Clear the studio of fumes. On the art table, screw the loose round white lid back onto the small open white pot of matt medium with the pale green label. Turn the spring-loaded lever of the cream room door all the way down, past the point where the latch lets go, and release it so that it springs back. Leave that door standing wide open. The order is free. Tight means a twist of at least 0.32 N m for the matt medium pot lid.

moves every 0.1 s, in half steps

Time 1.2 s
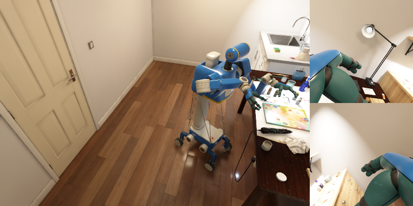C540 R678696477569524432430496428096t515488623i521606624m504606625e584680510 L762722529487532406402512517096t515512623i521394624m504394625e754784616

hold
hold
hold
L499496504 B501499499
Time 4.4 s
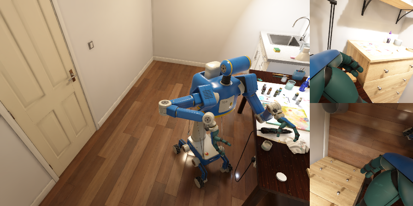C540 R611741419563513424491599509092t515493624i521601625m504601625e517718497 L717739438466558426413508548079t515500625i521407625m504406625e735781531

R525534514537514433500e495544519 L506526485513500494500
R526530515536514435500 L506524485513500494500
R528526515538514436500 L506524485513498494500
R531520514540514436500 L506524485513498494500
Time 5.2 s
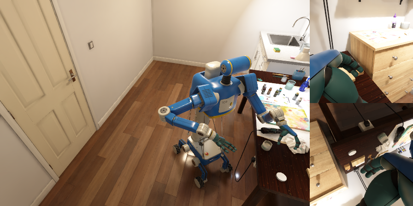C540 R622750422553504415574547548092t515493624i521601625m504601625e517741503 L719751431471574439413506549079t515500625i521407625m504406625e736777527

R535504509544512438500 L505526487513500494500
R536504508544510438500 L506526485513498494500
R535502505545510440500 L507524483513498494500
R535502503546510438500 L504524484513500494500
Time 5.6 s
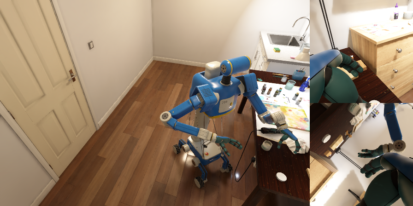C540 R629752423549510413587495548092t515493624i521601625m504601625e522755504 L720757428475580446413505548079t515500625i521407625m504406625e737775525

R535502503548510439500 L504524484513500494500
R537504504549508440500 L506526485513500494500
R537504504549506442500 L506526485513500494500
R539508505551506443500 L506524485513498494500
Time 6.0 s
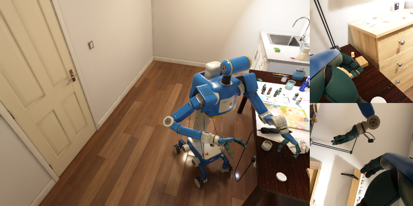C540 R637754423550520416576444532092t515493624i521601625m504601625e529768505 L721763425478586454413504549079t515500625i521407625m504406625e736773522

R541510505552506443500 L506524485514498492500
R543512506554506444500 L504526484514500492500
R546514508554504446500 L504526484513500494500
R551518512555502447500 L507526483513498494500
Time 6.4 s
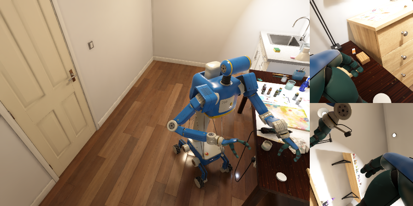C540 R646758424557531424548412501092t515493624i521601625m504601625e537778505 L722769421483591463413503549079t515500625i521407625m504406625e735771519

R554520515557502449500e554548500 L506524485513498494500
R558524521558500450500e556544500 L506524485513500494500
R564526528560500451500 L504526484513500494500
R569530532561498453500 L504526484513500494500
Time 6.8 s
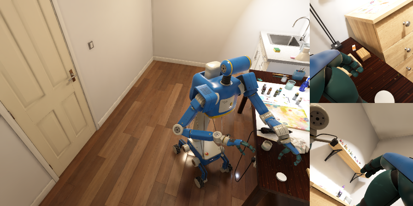C540 R659763429569538438515409461092t515493624i521601625m504601625e550789506 L723775418487595472412502548079t515500625i521407625m504406625e733768515

R574532540562498458500 L506524485513500494500
R580532549563496460500 L506524485513500494500
R582532558563494465500e574536520 L504526484511498494500
R583532567564494469500e574530525 L504528484511498494500
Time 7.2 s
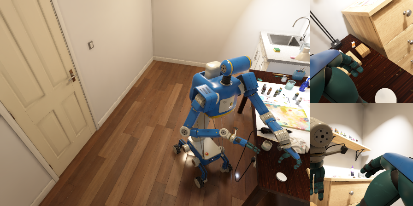C540 R676771440582540459494435425092t515493624i521601625m504601625e566798511 L724782414491598481412501548079t515500625i521407625m504406625e731765511

R580530575560492474500e573526533 L504526484513500494500
R576526579556492479500e571522539 L505524487513500494500
R572526584552492482500e563516538 L502526490511500494500
R568524589550492487500e549510513 L502528494509498495500
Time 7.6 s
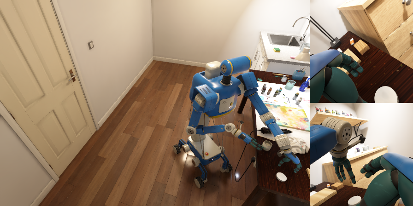C540 R692777457589540479491470405092t515493624i521601625m504601625e580803519 L725788412495599490412501548079t515500625i521407625m504406625e728762507

R563524591547490490500e533504483 L501530496508500497500
R556526587542490493500e522500461 L499528497508500497500
R548540568532492495500e512496458 L498530499508500497500
R542552547522494498500e510496476 L497530501508500497500
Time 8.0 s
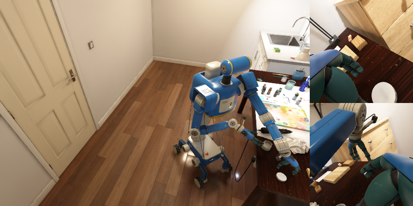C540 R703784473592539495496497400092t515493624i521601625m504601625e585803514 L726794411497600495412500547079t515500625i521407625m504406625e726762506

R533564526e503498488 L499528502506500496500
R528566511504498500500e499498480 L499524502506500496500
R518556503e497498480 L499518502505498498500
R513538499e501498492 L498512499
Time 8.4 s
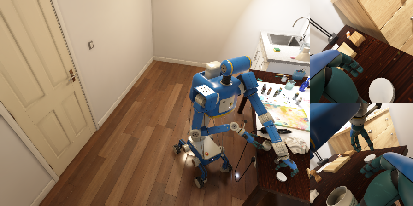C540 R708797476592539497497500400092t515493624i521601625m504601625e586803511 L726800411499600500412500547079t515500625i521407625m504406625e724762505

R506518502 L497506501501500498500
R501504503
hold
hold
hold
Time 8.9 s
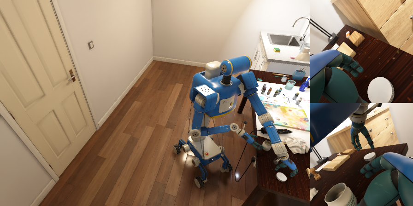C540 R709799476592539498497500400092t515493624i521601625m504601625e586802512 L725800411500600500412500547079t515500625i521407625m504406625e723762505

hold
R499496502
R499494504 L500494504
hold
R499496502 L499494502
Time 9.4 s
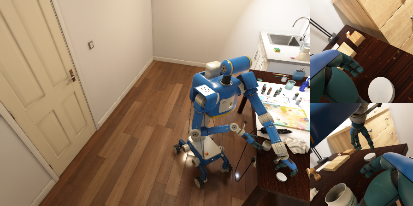C540 R709798476592539498497500400092t515493624i521601625m504601625e586802512 L726800411500600500412500547079t515500625i521407625m504406625e723762505

hold
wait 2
R508504501 L500504500t500498500i500503500m500501500
R518514498 L500514500t500491501i500507501m500503500
R532524495 L501526498t500497500i500503500m500501500
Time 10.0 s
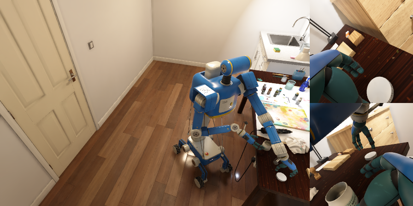C540 R711800475592539498497500400092t515493624i521601625m504601625e587803512 L726802411500600500412500547072t515496625i521411626m504407625e723762505

R544532492t500506500i500495500m500494500 L501534496t500489500i500508500m500505500
R552534493m500490500e545500494 L500536496t500499500i500502500m500502500
R552532495t500506500i500495500m500495500e548500493 L499536497500500500500t500491500i500506500m500505500
R548526499t500505500i500495500m500495500e544498498 L500530500t500505499i500496500m500501500
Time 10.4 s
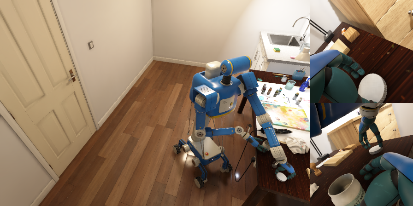C540 R722808474592539498497500400079t516500624i521595625m504593625e596803512 L726810410500600500412500547061t515489625i521416625m504411625e721764505

R542520502t500503500i500498500m500499500e541498499 L500522500
R533512502t500510501i500494501m500496500 L499514502i500495500m500499500
R523508501t500505500i500497500m500499500 L499508502t500503500
Rt500510500i500493500m500497500 L499504502
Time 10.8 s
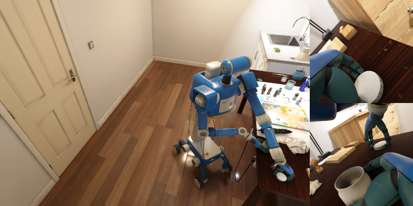C540 R728811474592539498497500400068t516507625i521589626m504591625e603802512 L726813410500600500412500547070t515496624i521411626m504411625e720765505

Rt500496500i500501500m499500500
Ri500502500m500501500
Rt500504500i500495500m500494500 Lt500493500i500505500m500506500
Rt500509500i500490500m500488500 Lt500488500i500511500m500512500
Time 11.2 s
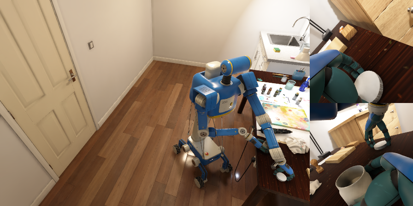C540 R728811474592539498497500400064t515508625i521586626m504587625e603802512 L726813410500600500412500547065t515493624i521413626m504413625e720765505

R499498502i500490500m500488500 Lt500488500i500511500m500512500
Rt500498500i500501500m500496500 Lt500501500i500499500m500512500
Rt500508499i500498499m500500499 Lt500492500i500503500m500500499
Rt501518498i500493499m500498499 Lt501482498i500509499m500501499
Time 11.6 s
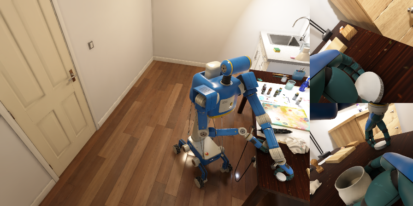C540 R728811474592539498497500400059t515509625i521583625m504584625e603802512 L726813410500600500412500547059t515491625i521417626m504418625e720765505

Rt501524497i500487499m500495499 L499498502t501473496i499514498m500503498
Rm500493499 Lt501476497m500506499
Rt501523496i499483498m500489498 Lt501476497i499517499m500509499
Rt501522497
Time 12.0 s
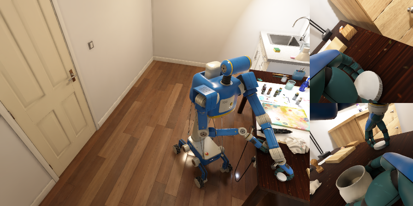C540 R728811474592539498497500400056t515512624i521583625m504584625e603802512 L726813410500600500412500547057t515489624i521416626m504417625e720765505

hold
Rt501523497m501490499
L499492504500498500500
L500482506500494500500
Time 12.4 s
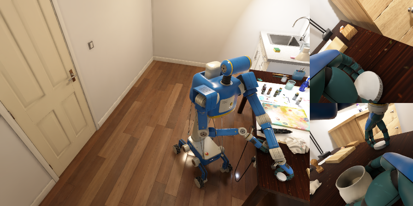C540 R728811474592539498497500400056t515511624i521582625m504583625e603802512 L726813410500600500411500546057t515489625i521417626m504418625e720765505

L500466511500488500500
L500450517500480500500
L500446532500476500500e513494501
L500448549500476500500
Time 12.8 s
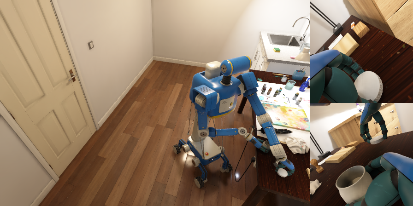C540 R728811474592539498497500400056t515511624i521582625m504583625e603802512 L726804415500600500406500534057t515489625i521417626m504418625e721764505

L503460568500478500500
L504468583500480500500
L503478579502482501500
L501486556502488501500
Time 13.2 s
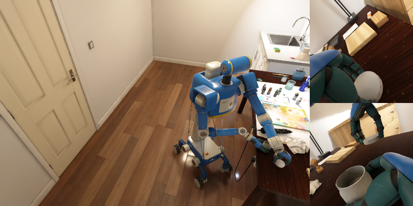C540 R728811474592539498497500400056t515511624i521582625m504583625e603802512 L727798430500600499402500521057t515489625i521417626m504418625e727770512

L501492537503492499500
L495490524501496498500e529490509
L492486520498498499500e581430495
L503490531500494500500e596410497
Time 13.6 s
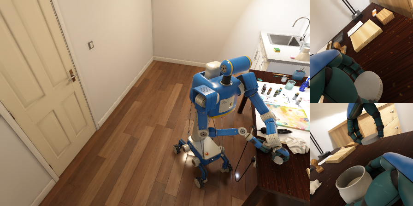C540 R728811474592539498497500400056t515511624i521582625m504583625e603802512 L726796435501600498402501518057t515489625i521417626m504418625e734766514

L512494541504490501500e566438507
L504490555503488503500e559438513
L500482575502484501500e571414515
L504482588500478500500e569404516
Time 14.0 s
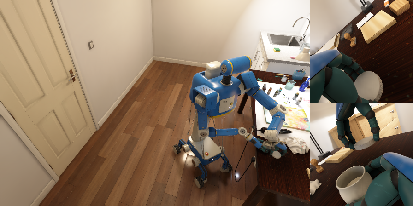C540 R728811474592539498497500400056t515511624i521582625m504583625e603802512 L727795447501600499400501508057t515489625i521417626m504418625e749751516

L503488589502472501500e554414517
L504494583502468501500e537430515
L502498578502466501500e525446512
L500500571502466501500e521456513
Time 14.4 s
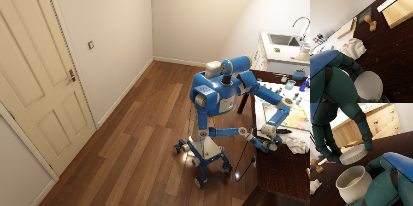C540 R728811474592539498497500400056t515511624i521582625m504583625e603802512 L728794464500600500401500486057t515489625i521417626m504418625e758736520

L500500566502468501500e515466510
L499500551502474501500e512476509
L499500536500482500500e508486507
L499500519500490500500
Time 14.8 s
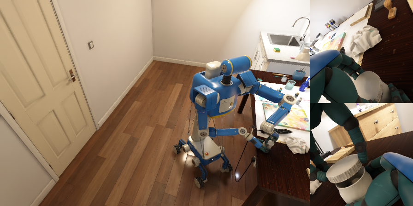C540 R728811474592539498497500400056t515511624i521582625m504583625e603802512 L729795474500600500405500470057t515489625i521417626m504418625e761731522

hold
hold
hold
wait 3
Rt502523496i500485498m500491498 L496498499
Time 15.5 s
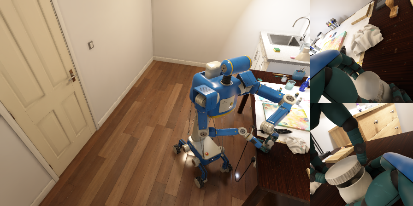C540 R728811474592539498497500400056t515511624i521582625m504583625e603802512 L729795474500600500405500469057t515489625i521417626m504418625e761731522

hold
hold
L497496501
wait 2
L495502502e499498497
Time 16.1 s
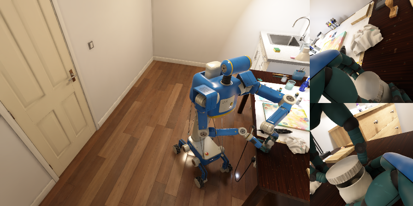C540 R728811474592539498497500400056t516511624i521582625m504583625e603802512 L729795474500600500405500469057t515489625i521417626m504418625e761731522

L492506503e498494495
L492508503e497488492
L495506502e497486492
L496506500e497486492
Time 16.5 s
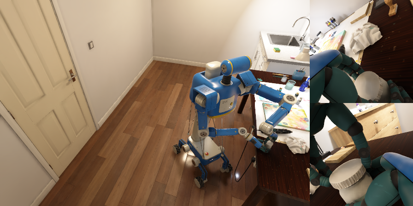C540 R728811474592539498497500400056t516511624i521582625m504583625e603802512 L728797474500600500405500469057t515489625i521417626m504418625e760729521

L498506499e498490495
L498508499e498490495
L497508501e498490495
L497504501e498488495
